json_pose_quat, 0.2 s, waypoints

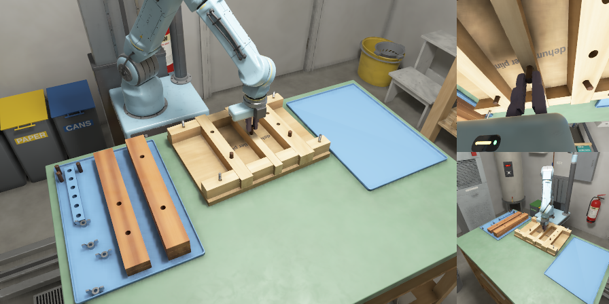R 466 248 89, 0 0 -100, -1 100 0, 11. Base. Camera 1234 -187 821, -66 30 -69, 41 91 0
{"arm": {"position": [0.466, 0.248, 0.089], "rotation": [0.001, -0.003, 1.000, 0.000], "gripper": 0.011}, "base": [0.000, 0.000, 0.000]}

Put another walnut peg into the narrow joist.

{"arm": {"position": [0.466, 0.247, 0.084], "gripper": 0.008}}
